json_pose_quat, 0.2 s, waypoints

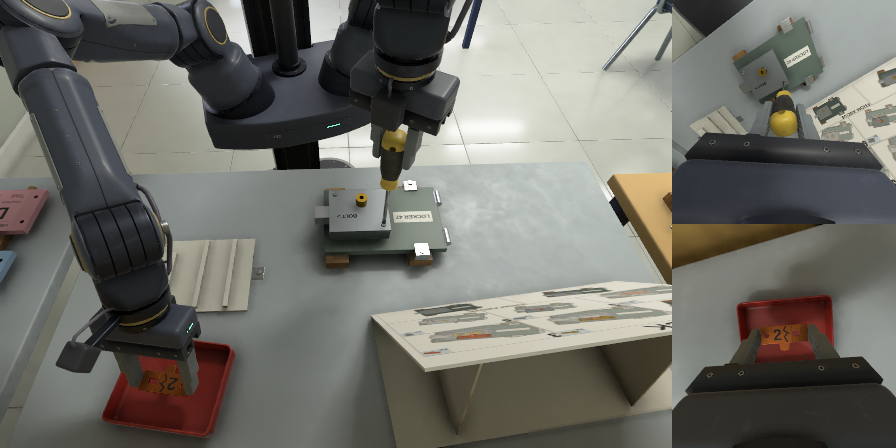R 687 -324 55, 38 -16 -91, -40 -92 -1, 68. L 539 45 229, -3 3 -100, 74 67 0, 33. Base. Camera 870 -126 582, -56 15 -82, 28 96 -2
{"right": {"position": [0.687, -0.324, 0.055], "rotation": [0.041, 0.957, -0.201, 0.206], "gripper": 0.068}, "left": {"position": [0.539, 0.045, 0.229], "rotation": [0.017, -0.407, -0.913, -0.006], "gripper": 0.033}, "base": [0.000, 0.000, 0.000]}

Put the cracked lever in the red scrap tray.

{"right": {"position": [0.691, -0.327, 0.028], "rotation": [0.042, 0.956, -0.203, 0.206], "gripper": 0.058}, "left": {"position": [0.538, 0.045, 0.230], "gripper": 0.024}}
